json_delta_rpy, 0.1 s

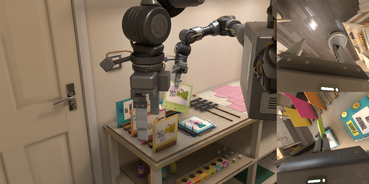R 438 -399 1015, 10 53 -84, 44 -78 -44, 4. L 384 501 1247, 0 0 -100, 0 -100 0, 110. Base. Camera 258 1029 1521, 25 -90 -35, -97 -25 -4

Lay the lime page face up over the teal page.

{"right": {"position": {"x": -11.5, "y": 0.2, "z": -3.7}, "rotation": {"roll": 3.3, "pitch": 0.2, "yaw": -2.7}, "grip": 0.00}}
